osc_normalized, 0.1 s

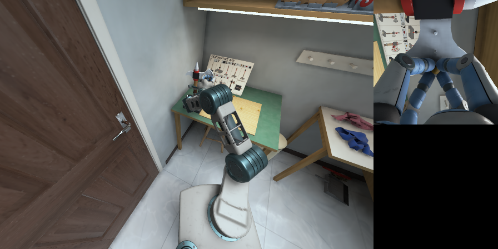R 829 2 304, 94 -35 0, -26 -69 68, 12, tips 0 -15 157, 15 0 157, 0 16 157, -16 0 157. Base. Camera 17 163 773, 64 0 -77, 0 -100 0

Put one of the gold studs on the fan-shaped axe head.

[0.004, 0.003, -0.001, 0.000, 0.000, 0.000, 1.00, 0.000, 0.000, 0.000, 0.000, 0.000, 0.000, 0.000, 0.000, 0.000, 0.000, 0.000, 0.000, 0.000, 0.000, 0.000]
